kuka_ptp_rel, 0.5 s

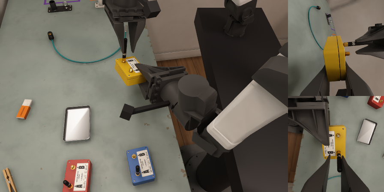R joints 19 17 88 64 78 92, 408 -98 179, 11 25 -96, 94 29 19, 22. L joints 48 30 142 -74 74 -104, 385 -70 125, 43 -89 -15, -12 -22 97, 28. Camera 381 296 559, -2 -56 -83, -100 2 1

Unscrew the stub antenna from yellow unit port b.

R: PTP_REL {A1 0.00, A2 -2.27, A3 3.32, A4 -1.74, A5 0.00, A6 22.11}
L: GRIP(17.5)
